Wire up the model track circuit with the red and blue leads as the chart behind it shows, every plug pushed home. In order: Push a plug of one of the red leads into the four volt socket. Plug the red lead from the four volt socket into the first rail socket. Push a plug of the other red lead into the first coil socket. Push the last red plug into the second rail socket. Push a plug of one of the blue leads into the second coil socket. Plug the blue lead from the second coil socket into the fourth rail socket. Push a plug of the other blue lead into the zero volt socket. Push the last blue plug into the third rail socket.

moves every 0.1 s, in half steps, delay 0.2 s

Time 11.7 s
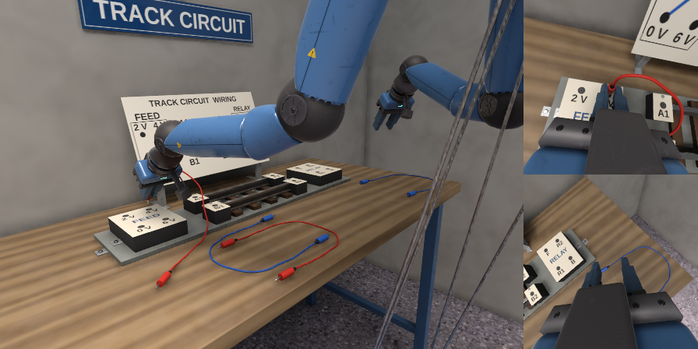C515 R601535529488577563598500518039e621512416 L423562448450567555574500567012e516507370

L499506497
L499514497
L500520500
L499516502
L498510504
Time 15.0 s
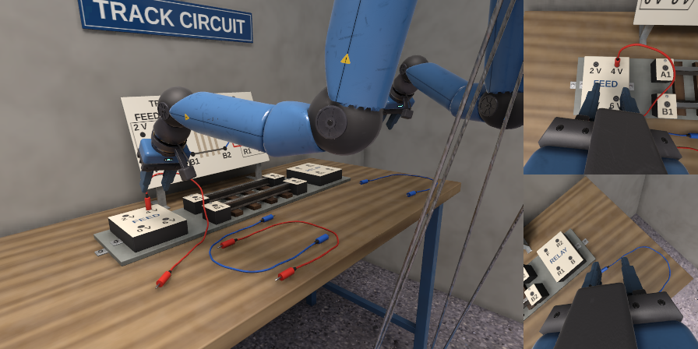C515 R601535529488577563598500518039e621512416 L437553425460584537583516553038e527511360

L549512388445516481540
L549512388445512479540
L549512388449506477540
L550510391454502475540
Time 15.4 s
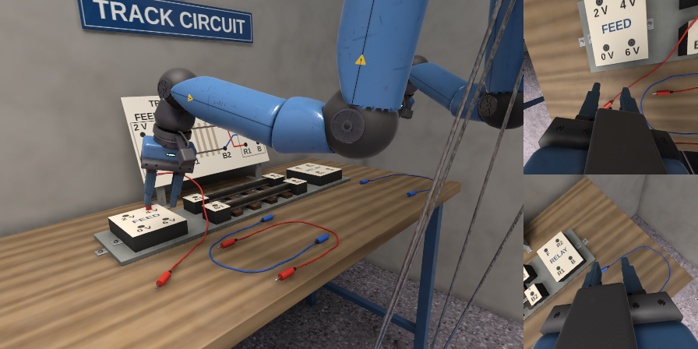C515 R601535529488577563598500518039e621512416 L448555401474596504591524534038e531512358

L547510396461500476540
L540510411471498481531
L532508431480498486500
L521506453488500492500
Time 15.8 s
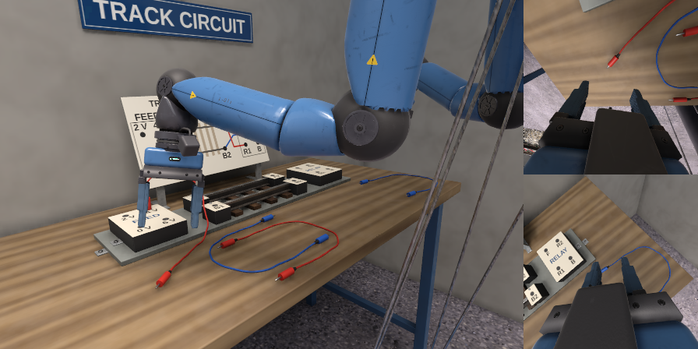C515 R600535529488577563598500518039e621512416 L458557378490597476594517528078e534512355

L514504471494500495500
L507500486
L500500496
hold
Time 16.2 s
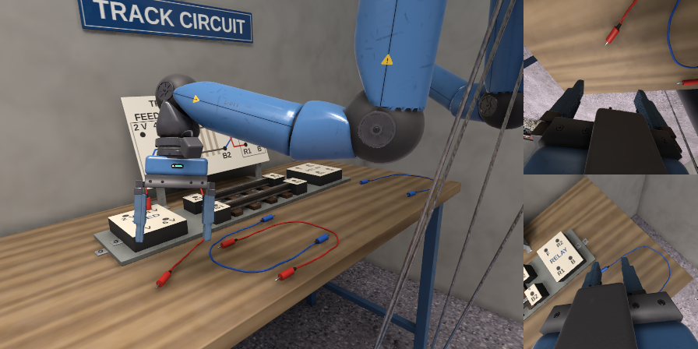C515 R601535529488577563598500518039e621512416 L461558371494595471595514528094e536512354

hold
hold
L496508507496502498460
L490518515490506497460
L485526521483512494460
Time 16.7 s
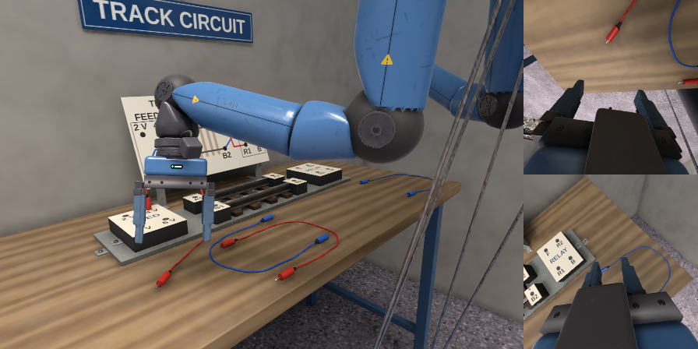C515 R601535529488577563598500518039e621512416 L461559371495595470595514527094e535512354

L482530527478518491460
L479532530474524489461
L478532531471526490500
L479532530471530490500
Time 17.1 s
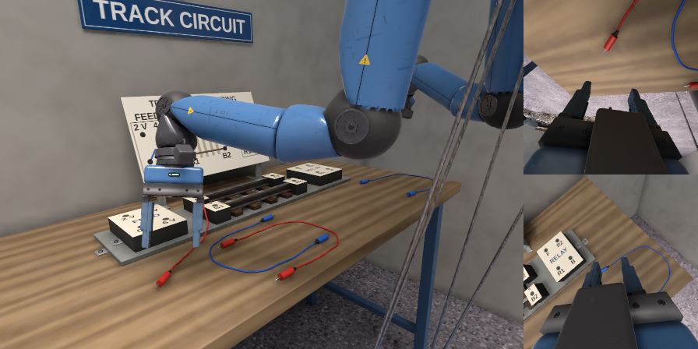C515 R601535529488577563598500518039e621512416 L458565376496590457598512515055e527511360

L479534528471530490500
L481540524475528492500
L483544521479526492500
L487542512487516496500
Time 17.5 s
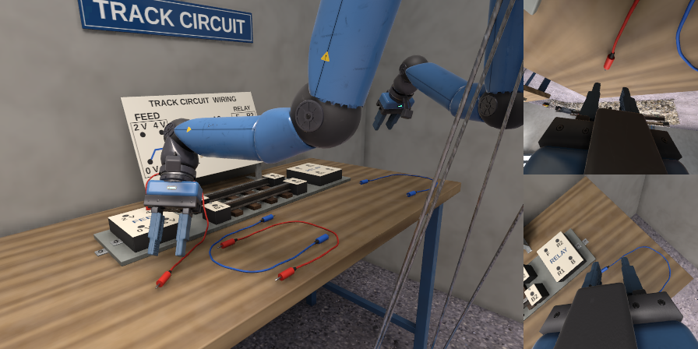C515 R600535529488577563598500518039e621512416 L453571382492580441600505494038e520509368

L494534504496506498500
L498526499
L499518497502500501462
L501510498
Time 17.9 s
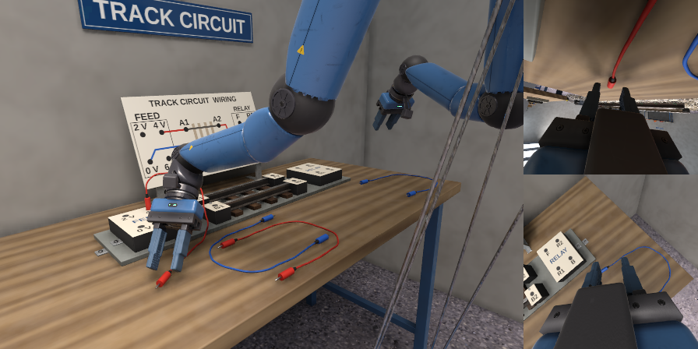C515 R600535529488577563598500518039e621512416 L450581385487574434598500480038e513505376

L501502498500500500500
hold
hold
hold
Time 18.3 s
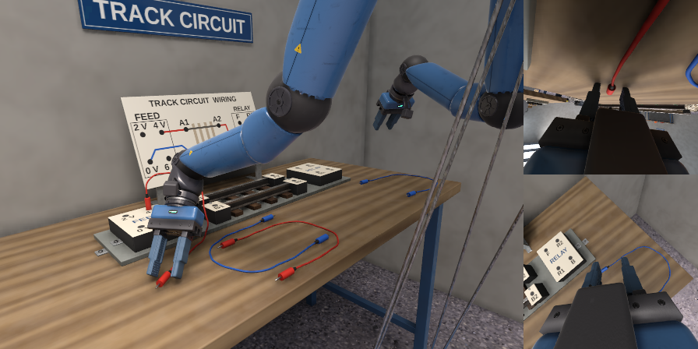C515 R601535529488577563598500518039e621512416 L450583385487574434598500480032e512505376

hold
hold
hold
hold
L501480503502500501500
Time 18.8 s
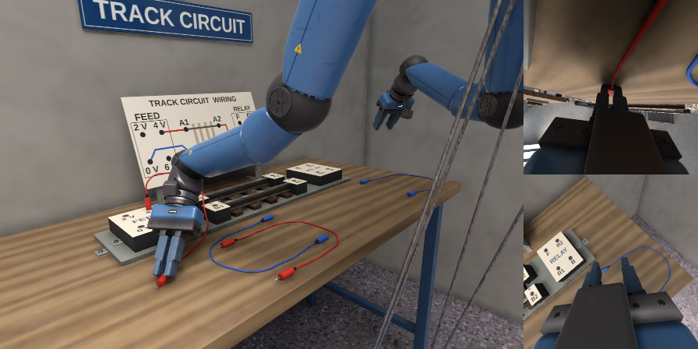C515 R601535529488577563598500518039e621512416 L450583385487574434598500480012e512505376

L501458507505500503500
L501438525516498508500
L502426546526496511500
L502422568538494514500
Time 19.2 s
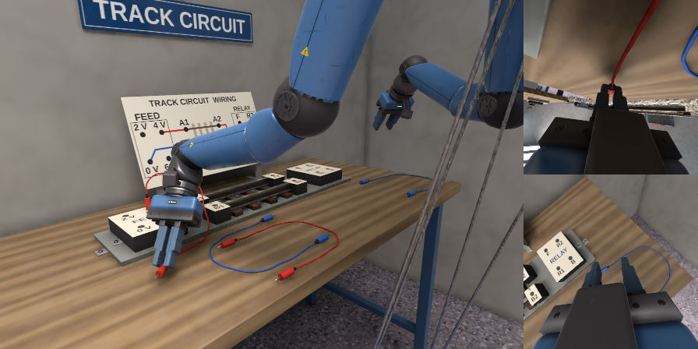C515 R600535529488577563598500518039e621512416 L450575388485578439598505481012e517507372

L500426585547492519500
L500428594555488519500
L501432597561484517500
L499436600564482516500
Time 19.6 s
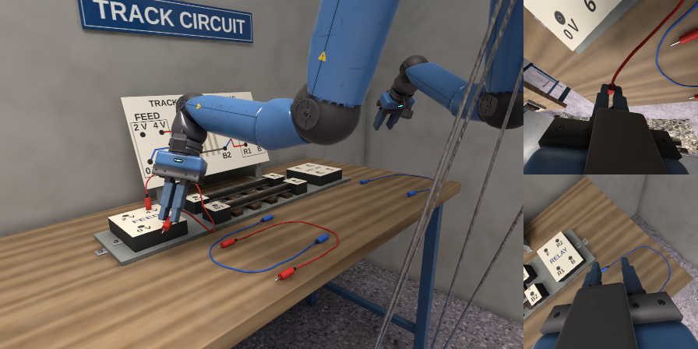C515 R601535529488577563598500518039e621512416 L451558405476592468597522492012e522509369

L499442605567480513500
L500452612571480511500
L499464618570478508500
L499478623568478503500
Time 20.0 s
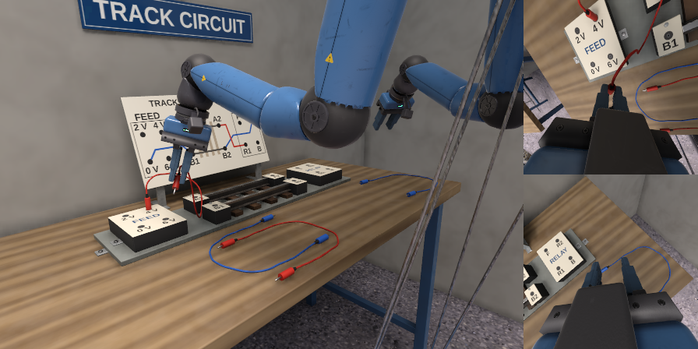C515 R601535529488577563598500518039e621512416 L451545429468594512593530520012e525510367

L500494625565480499500
L499516623559482498500
L497538613553484497500
L496556583540488496500
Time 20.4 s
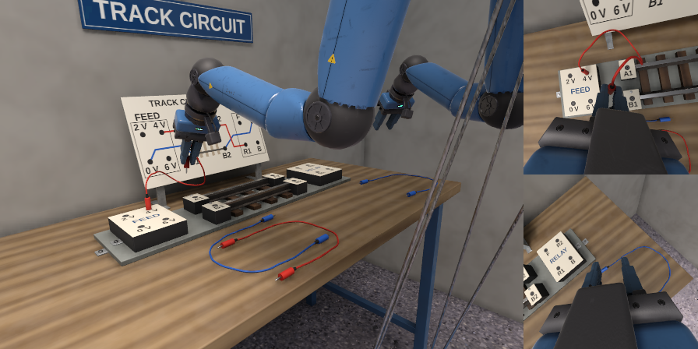C515 R601535529488577563598500518039e621512416 L451543456462579549588514546012e525510368

L496566554529492496500
L496562527
L496548509504498500500
L498532504
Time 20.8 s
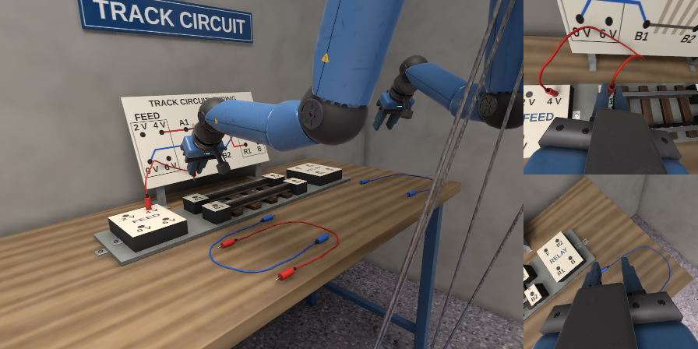C515 R600535529488577563598500518039e621512416 L450556469460567562585500553012e524509371

L499520502
L500512500
hold
hold
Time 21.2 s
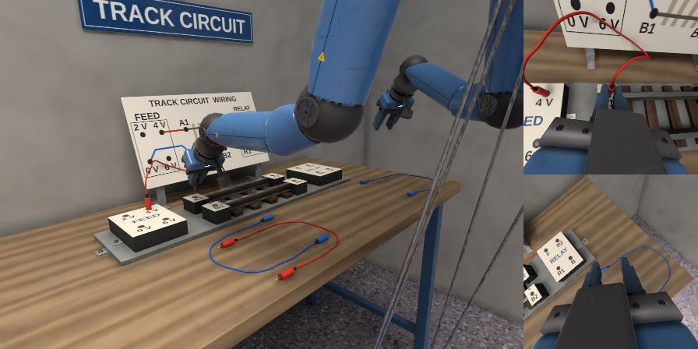C515 R601535529488577563598500518039e621512416 L449561470460567563584500554012e523508372

hold
L500500500
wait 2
L500504500
L498508499
L498516499
L500524500
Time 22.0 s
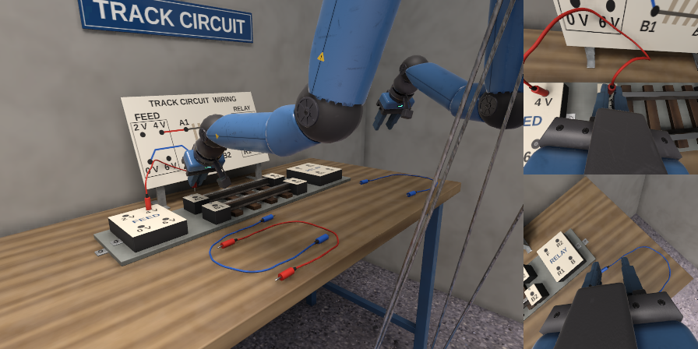C515 R601535529488577563598500518039e621512416 L449562470460567563584500554012e523508373

L499520502
L499510502
L500510500
L500514500
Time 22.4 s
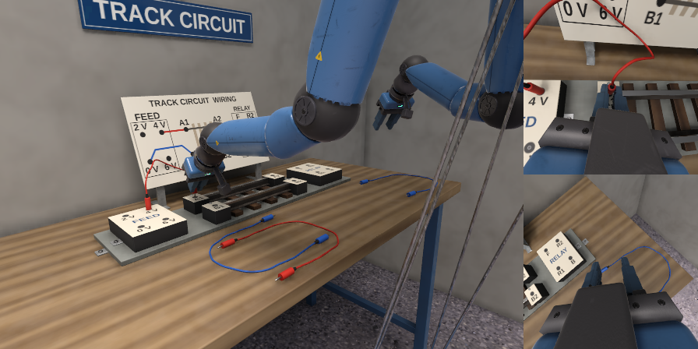C515 R601535529488577563598500518039e621512416 L449566470460567562584500554012e522508374

L500518500
L500522500
L500524500
L500528500
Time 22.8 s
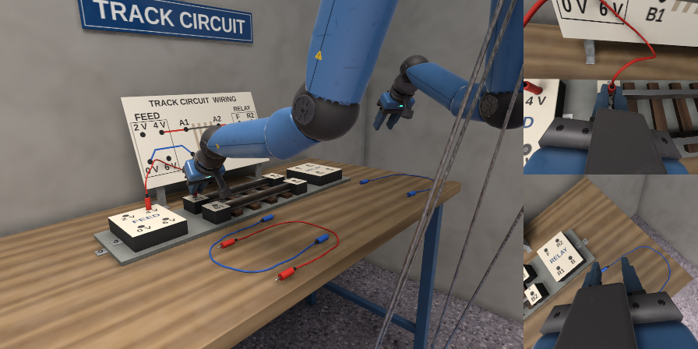C515 R601535528488577563598500518039e621512416 L449568470460566563584500554012e522508374

L500528500
hold
hold
L500510500
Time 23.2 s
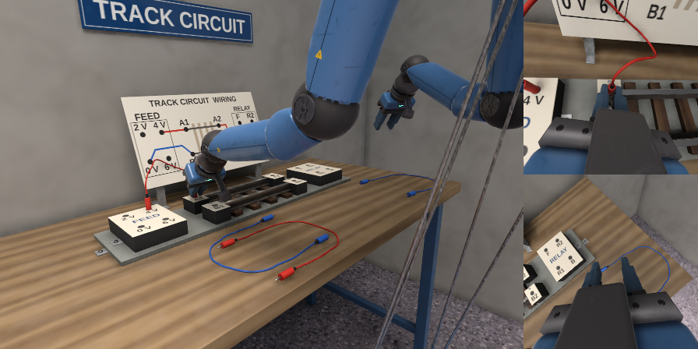C515 R601535528488577563598500518039e621512416 L449569470459565564584500554012e522508374

L500500500495500497526
L500496500
hold
hold
hold
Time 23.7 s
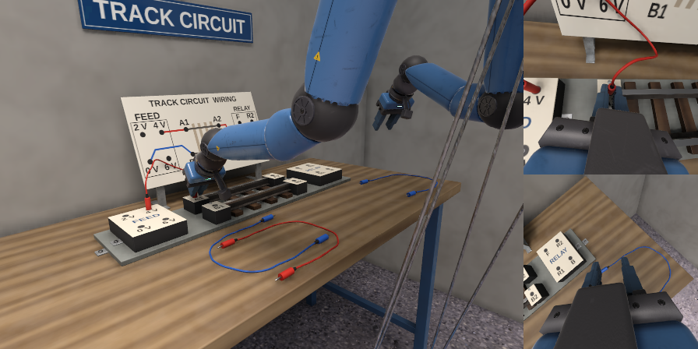C515 R600536529488577563598500518039e621512416 L449569470460567562584501554012e522508374

hold
hold
hold
hold
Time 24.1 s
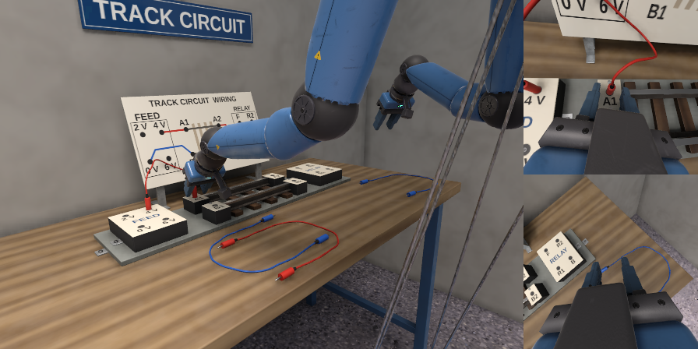C515 R601535529488577563598500518039e621512416 L449568470460567562584501554038e522508374

R485504486498500504500 L507486490
R467508468496500507500 L515466479
R446512451496500513500 L521444466501498498500
R429516436492502521500 L524428456499494497500
